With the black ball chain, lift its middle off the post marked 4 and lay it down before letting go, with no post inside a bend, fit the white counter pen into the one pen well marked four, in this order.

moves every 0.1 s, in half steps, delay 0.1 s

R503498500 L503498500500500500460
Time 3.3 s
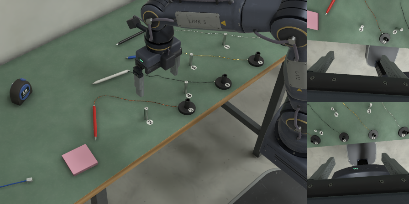C548 R580697512500600500575500566110e657623504 L507710448500600500575500566110e571626409

L506504510500496500460
L507514528500490500460
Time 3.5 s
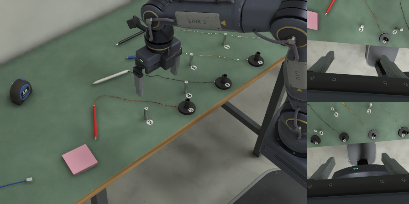C548 R580697512500600500575500566110e657623505 L507710448500600500574500567110e570626410

L511526551500484500500
L516538572500476500460
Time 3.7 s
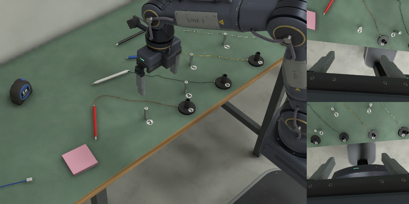C548 R580697512500600500575500566110e657623504 L508713454500600500571500571093e568627412

L521546587500472500460
L520548590501470502460
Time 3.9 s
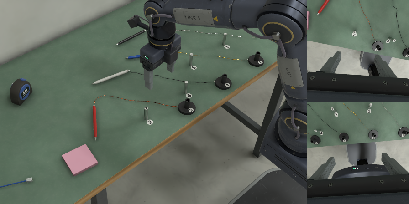C548 R580697512500600500575500566110e657623504 L510719463501600500562500578064e564628416

L520548590501470502460
L522548589500470500472
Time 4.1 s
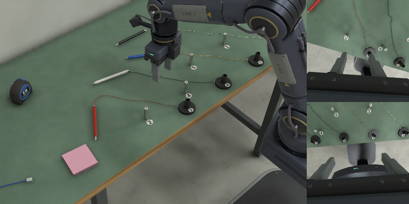C548 R580697512500600500575500566110e657623504 L512724473500600500553500585036e560630422

L520550590500468500500
L519550588501470502500
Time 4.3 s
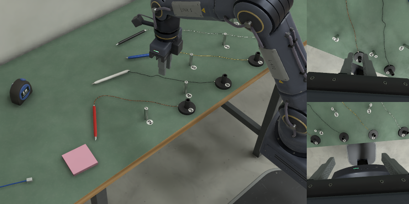C548 R580697512500600500575500566110e657623504 L514730483500600499543500590022e556632429

L521554587501472502500
L517560577501476502500
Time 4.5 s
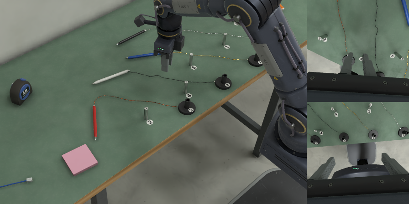C548 R580697512500600500575500566110e657623504 L516736492500600499533500595022e553635437

L515568565501480502500
L511572548501488502500
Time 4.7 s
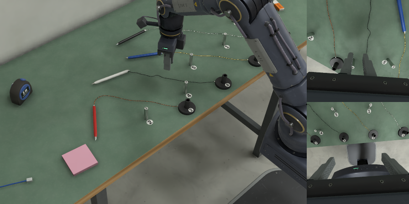C548 R580697512500600500575500566110e657623504 L518743500500600499525501597022e550639445

L507566533500494500500
L504548517
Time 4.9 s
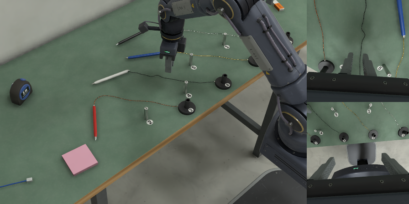C548 R580697512500600500575500566110e657623504 L518751504500600499523501597022e548643451

L504528507
L501508502
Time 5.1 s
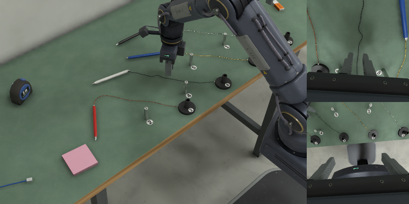C548 R580697512500600500575500566110e657623504 L518755505500600499522501597022e547645453

hold
L503498500
hold
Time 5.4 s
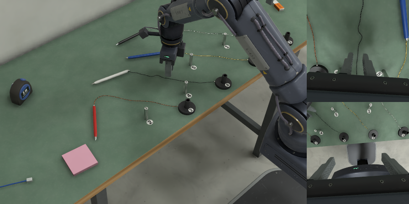C548 R580697512500600500575500566110e657623504 L518755505500600499523501597022e547645453

hold
hold
L503496497
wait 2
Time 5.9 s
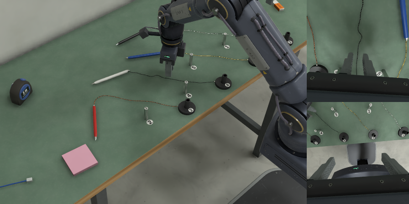C548 R580697512500600500575500566110e657623504 L519755505500600499523501597022e547645453

L503500500
L503514500
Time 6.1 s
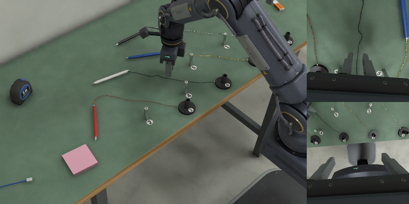C548 R580697512500600500575500566110e657623504 L519755505500600499523501597022e547645453

L503530500
L502536499
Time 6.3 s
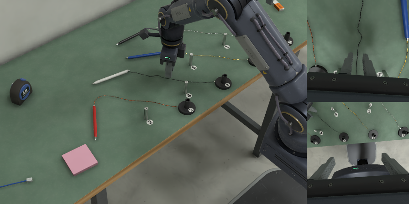C548 R580697512500600500575500566110e657623504 L519758505500600499523501597022e546646455

L502532499501498502500
L503518497
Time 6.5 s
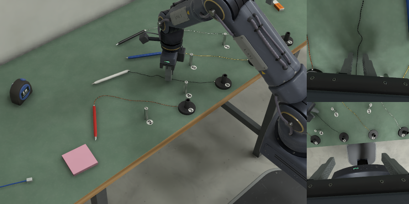C548 R580697512500600500575500566110e657623504 L519762505500600500522500598022e546648456

hold
hold
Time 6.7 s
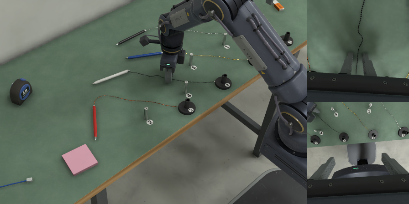C548 R580697512500600500575500566110e657623504 L519763505499600500522500598022e545648456

L503500500500500500478
hold
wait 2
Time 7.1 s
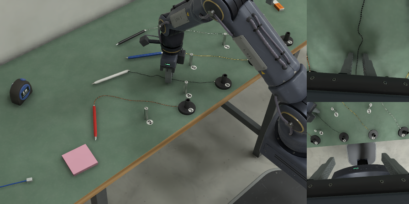C548 R580697512500600500575500566110e657623504 L519763505500600500522500598016e545648456

hold
hold
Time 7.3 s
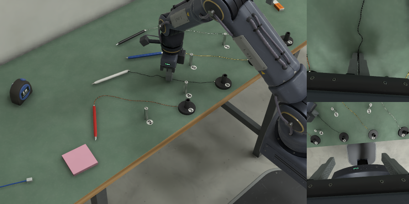C548 R581697512500600500575500566110e657623504 L519763505500600500522500598001e545648456

hold
hold
L507484499
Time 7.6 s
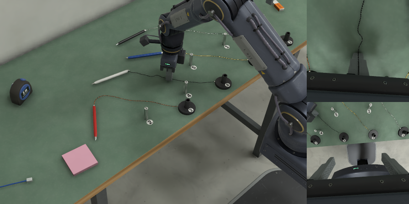C548 R580697512500600500575500566110e657623504 L519763505500600500522500598001e545648456

L513468500500498500500
L517454502500492500500
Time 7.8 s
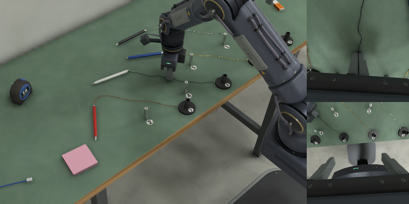C548 R580697512500600500575500566110e657623504 L520760505500600500521500598001e547646455

L517452502500488500500
L514460501500484500500
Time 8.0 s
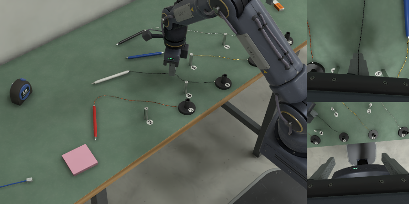C548 R580697512500600500575500566110e657623504 L522754505500600500517500599001e549643454

L511474501500480500500
L511482501500478500500
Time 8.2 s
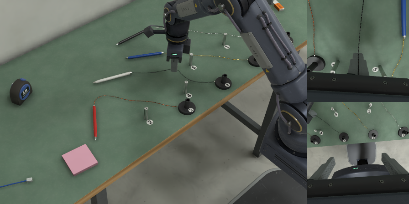C548 R581697512500600500575500566110e657623504 L523751506500600500509500600001e551642453

L508482501500478500500
L508482501500478500500
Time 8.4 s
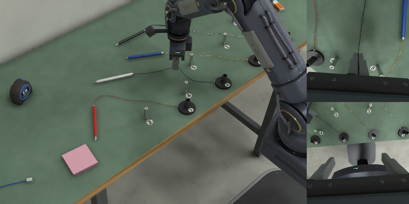C548 R580697512500600500575500566110e657623504 L524750506500600500501500600001e552640453

L508482501500480500500
L508486501500484500500
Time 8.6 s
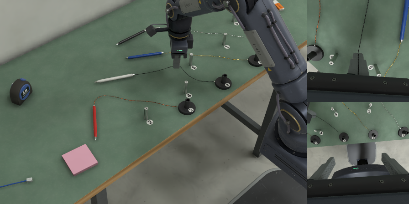C548 R580697512500600500575500566110e657623504 L524748506500600500493500600001e554639453

L504490499500488500500
hold
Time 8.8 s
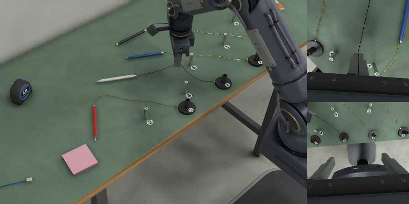C548 R580697512500600500575500566110e657623504 L525747506500600500488500599001e554639452

L503496500
hold
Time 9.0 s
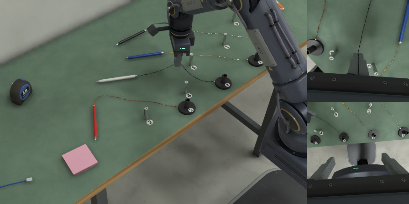C548 R580697512500600500575500566110e657623504 L525747506500600500487500599001e555639452

hold
hold
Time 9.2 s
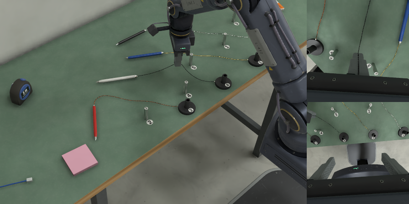C548 R580697512500600500575500566110e657623504 L525747506500600500487500599001e555639452

L497518500
L493538501
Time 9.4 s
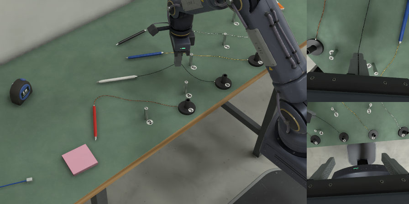C548 R581697512500600500575500566110e657623504 L525748506500600500487500599001e554639453

L490552501
L490556501e474532522
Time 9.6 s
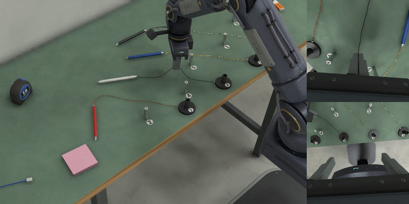C548 R580697512500600500575500566110e657623504 L523754506500600500487500599001e552642456

L494550499
L497538500500500500523
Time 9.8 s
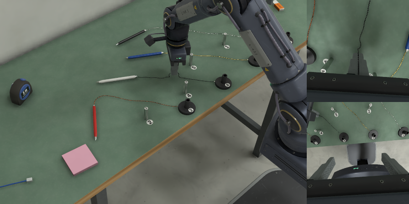C548 R580697512500600500575500566110e657623504 L522760506500600500487500599001e549646458

L499520498
hold
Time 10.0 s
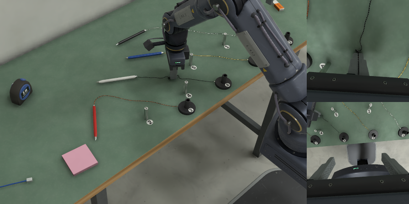C548 R580697512500600500575500566110e657623504 L522763506500600500488500599001e548647459

L502498499
hold
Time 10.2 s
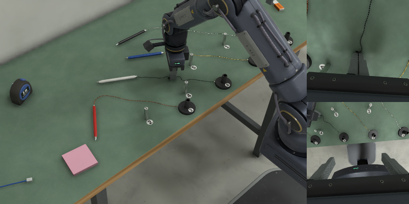C548 R581697512500600500575500566110e657623504 L522763506500600500487500599012e548647459

hold
hold
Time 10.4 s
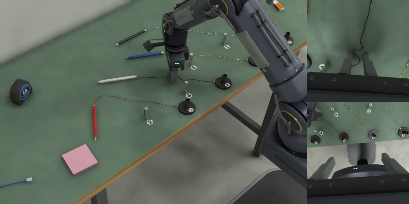C548 R580697512500600500575500566110e657623504 L522763506500600500487500599024e548647459

hold
L497480500
L492458499500500503508
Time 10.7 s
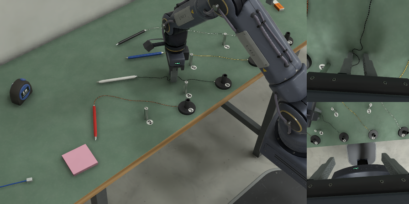C548 R580697512500600500575500566110e657623504 L522762506500600500487500599024e549647458

L479436500499500506500
L463428497499498508500
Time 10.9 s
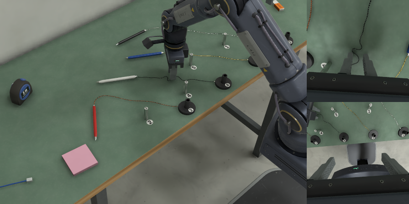C548 R580697512500600500575500566110e657623504 L520757506499600500487500599024e551644456

L446446495497496518500
L428468495495494528500
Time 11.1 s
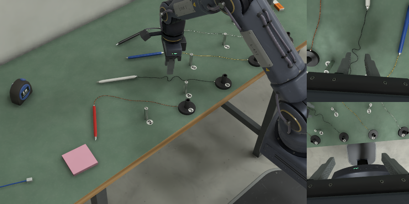C548 R581697512500600500575500566110e657623504 L515749506495600500486500599032e552641455

R503500500 L422486494493494532500
L422492494493494535500
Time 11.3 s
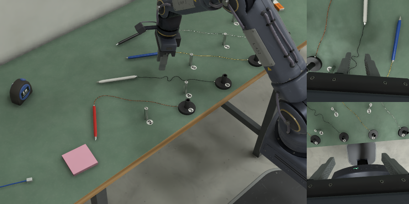C548 R580697512500600500575500566110e657623504 L507747505484599497484501599032e554642457

L424492496494494536500
L425494495493494535500
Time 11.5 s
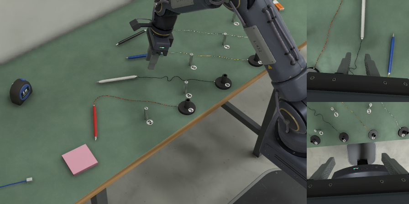C548 R580697512500600500575500566110e657623504 L498746505471596494482501598032e555643461

L428510492494494531500
L437528493496494527500
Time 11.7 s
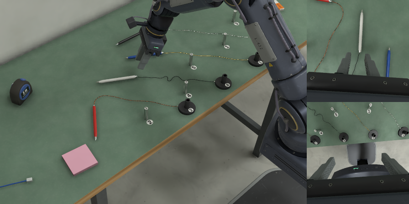C548 R581697512500600500575500566110e657623504 L490746505460591491479501598032e556645466

L456536495498496517500
L479534497
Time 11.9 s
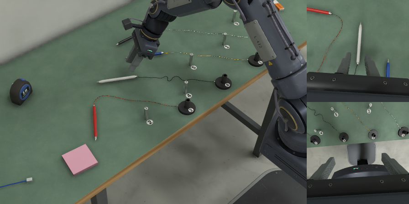C548 R581697512500600500575500566110e657623504 L483750504452587488477500597032e555649470

L495518497
L500504497
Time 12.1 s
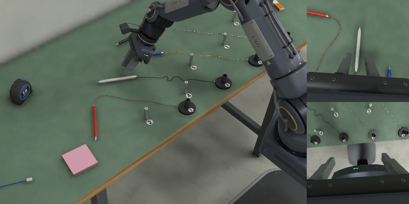C548 R581697512500600500575500566110e657623504 L481753504452587488477500597032e555651471

hold
hold
